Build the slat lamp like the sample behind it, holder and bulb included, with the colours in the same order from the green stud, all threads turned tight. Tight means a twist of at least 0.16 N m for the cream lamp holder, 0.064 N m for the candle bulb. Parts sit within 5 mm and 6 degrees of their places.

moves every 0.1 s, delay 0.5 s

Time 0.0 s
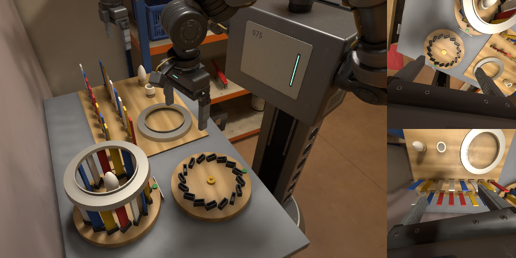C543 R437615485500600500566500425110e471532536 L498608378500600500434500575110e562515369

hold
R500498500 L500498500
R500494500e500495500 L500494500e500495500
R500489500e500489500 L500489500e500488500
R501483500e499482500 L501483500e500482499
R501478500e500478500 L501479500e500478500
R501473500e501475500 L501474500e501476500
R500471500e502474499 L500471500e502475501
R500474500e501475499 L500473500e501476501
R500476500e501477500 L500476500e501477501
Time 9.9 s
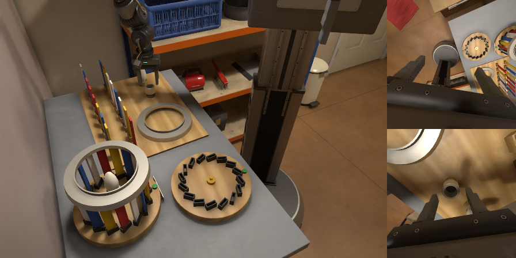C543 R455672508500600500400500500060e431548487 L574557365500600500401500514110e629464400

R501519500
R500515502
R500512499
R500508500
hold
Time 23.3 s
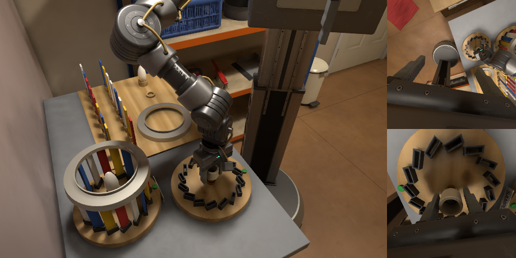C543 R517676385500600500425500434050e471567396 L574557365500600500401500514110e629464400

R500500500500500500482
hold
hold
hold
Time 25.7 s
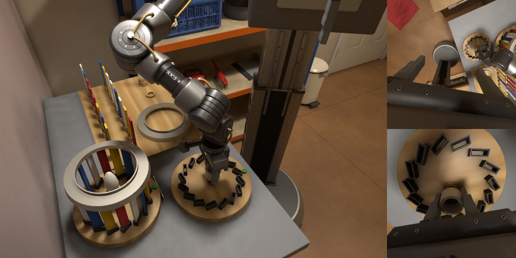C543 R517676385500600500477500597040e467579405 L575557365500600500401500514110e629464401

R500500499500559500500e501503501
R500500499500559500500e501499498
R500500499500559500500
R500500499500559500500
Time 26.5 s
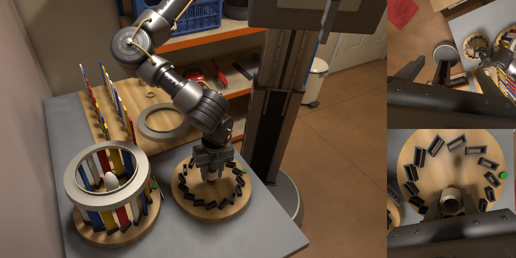C543 R517676385500600500599500516040e466584409 L574557365500600500401500514110e629464400

hold
R500500499500500500510
hold
hold
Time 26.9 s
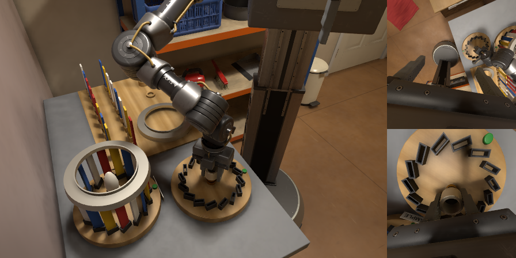C543 R517676385500600500590500457040e466587411 L574556365500600500401500514110e629464401

hold
R500500501500494500500
R500500501500474500500e500493495
R500500501500454500500
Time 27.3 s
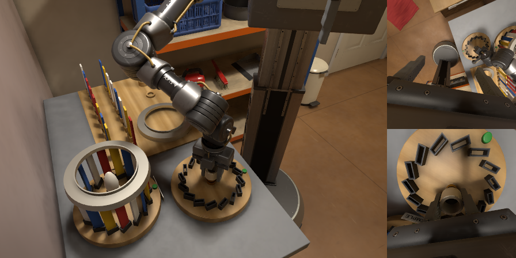C543 R517676385500600500590500456047e466587411 L574557365500600500401500514110e629464401

R501499499500443500500
R500500500500442500500
R500500500500441500500
R500500501500442500500e501489492
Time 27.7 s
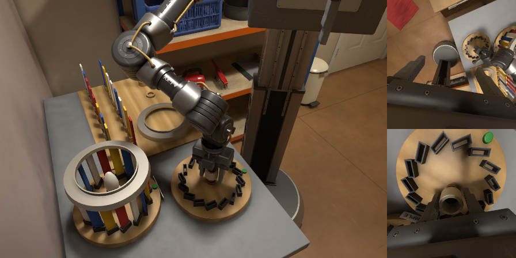C543 R517676384500600500592500461050e466587411 L574557365500600500401500514110e629464401

R501499500500441500500
R500499500500441500500
R500500500500441500500
R500500499500441500500
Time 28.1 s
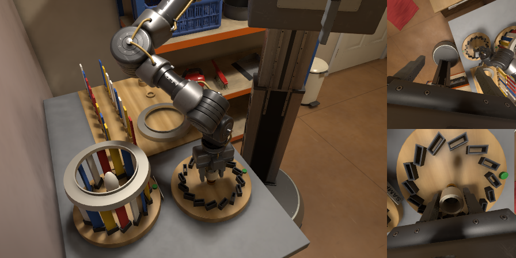C543 R517676384500600500593500537050e466584409 L575557365500600500401500514110e629464401

R500500500500442500500e503489491
R500500500500442500500
R500499500500441500500
R500499500500441500500
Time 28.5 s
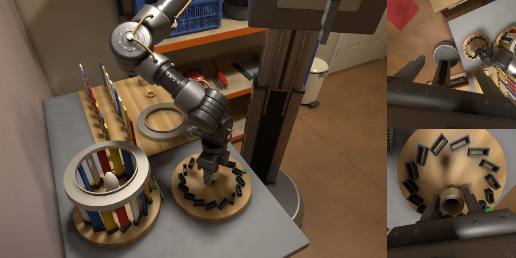C543 R517676385500600500535500594050e466580406 L575557365500600500401500514110e629464401

R500500500500441500500
R500500501500442500500e505488491
R500500501500442500500
R500499500500441500500
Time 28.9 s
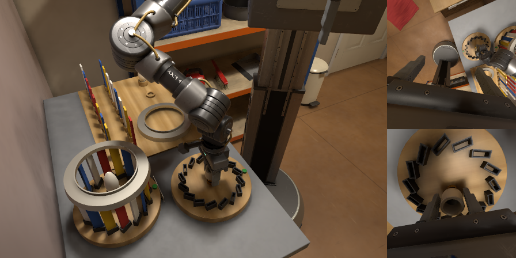C543 R517676384500600500456500590050e467576403 L574557365500600500401500514110e629464401

R500500500500441500500
R501500500500441500500
R500500500500442500500e507489491
R500499500500442500500e504493495
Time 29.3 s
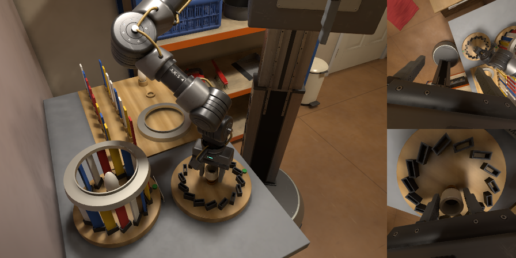C543 R517676385500600500404500529050e469572400 L574556365500600500401500514110e629464401

R500499500500441500500
R500500501500447500500e500500500
R500500500500466500500
R500500500500487500500
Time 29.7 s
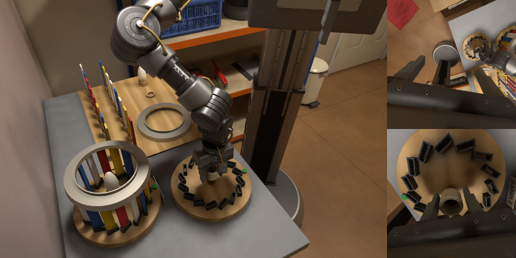C543 R517676385500600500414500450050e470568397 L574557365500600500401500514110e629464400

hold
R500500500500500500482
hold
hold
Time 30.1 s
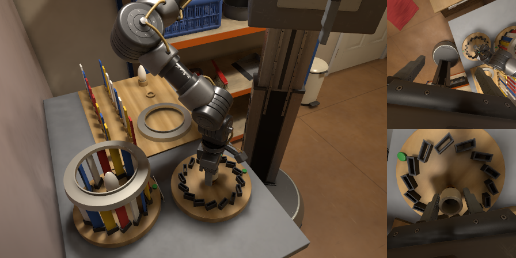C543 R517676385500600500473500404050e472565395 L575557365500600500401500514110e629464400

hold
R500500499500506500500
R500500499500525500500
R500500499500546500490
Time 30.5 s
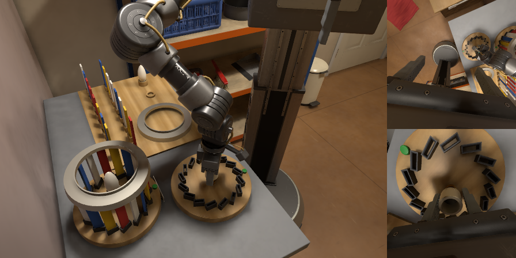C543 R517676385500600500478500402041e472566395 L574557365500600500401500514110e629464400

R500500499500557500500
R500500499500559500500
R500500499500559500500
R500500499500559500500
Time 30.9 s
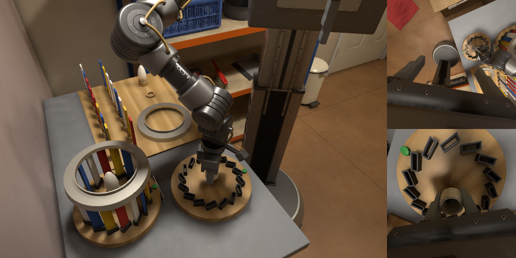C543 R517676385500600500472500404040e472566395 L574557365500600500401500514110e629464400

R500500499499559500500e497509507
R500500499500559500500
R500500499500559500500
R500500499500558501500
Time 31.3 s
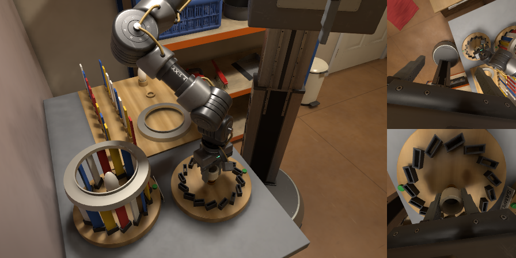C543 R517676385500600500413500451040e469570399 L574557365500600500401500514110e629464400

R499500499500558501500
R499500499500559501500e499509506
R499500499500559501500
R499500499500558501500
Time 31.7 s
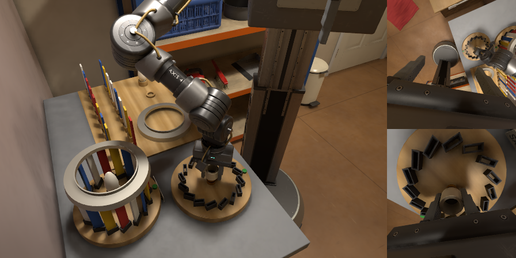C543 R517676385500600500405500531040e468574402 L574557365500600500401500514110e629464400

R499500499500559501500
R499500499500559501500e500508504
R499500499500558500500
R499500499500559500500
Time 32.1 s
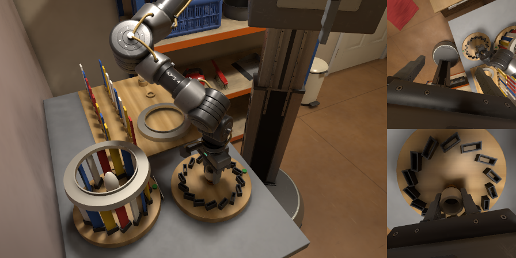C543 R517676385500600500457500590040e467579405 L574557365500600500401500514110e629464400

R499500499500559501500e501507504
R499500499500559500500e501499499
R500500499500558500500
R500500499500558500500
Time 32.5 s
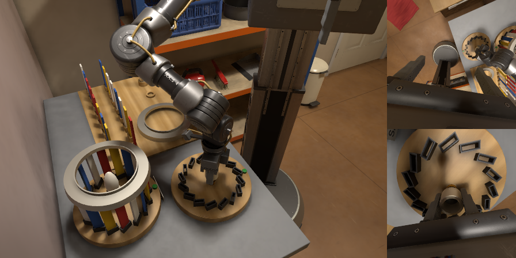C543 R517676385500600500537500593040e466582408 L574557365500600500401500514110e629464400

R500500499500558500500e501507504
R500500499500553500500
R500500499500535500500
hold
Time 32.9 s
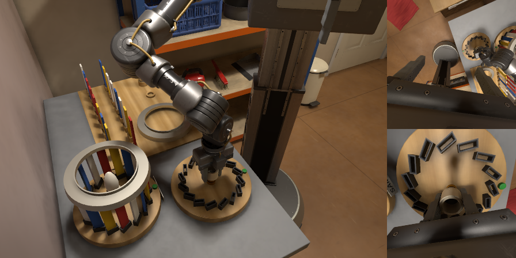C543 R517676385500600500593500536040e466585410 L575556365500600500401500514110e629464401

hold
R500500499500500500510
hold
R500500499500499500500
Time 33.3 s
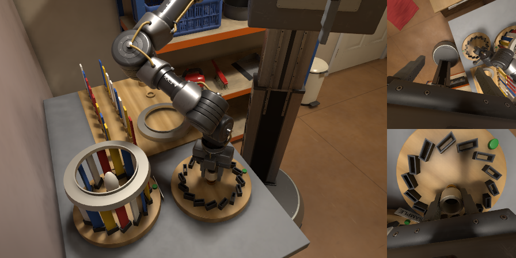C543 R517677385500600500592500462040e466587411 L574557365500600500401500514110e629464401

hold
hold
R500500501500485500500
R500500501500464500500
R500500500500448500500
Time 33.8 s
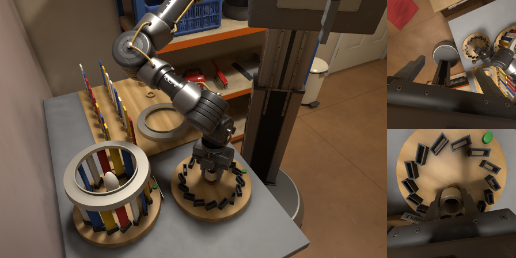C543 R517677385500600500590500456045e466588411 L574557365500600500401500514110e629464401

R500499500500442500500e500489492
R500500500500440500500
R500500500500441500500
R501500501501442500500
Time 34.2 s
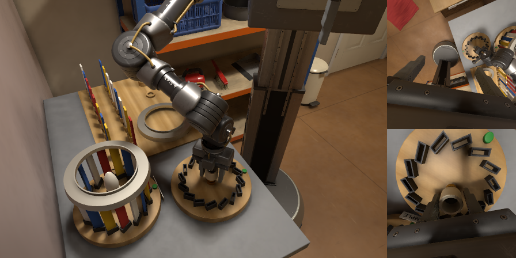C543 R517677384500600500593500463050e466587411 L574557365500600500401500514110e629464401

R500499500500441500500e502489492
R500500500500441500500
R500500500500442500500
R500500500500442500500
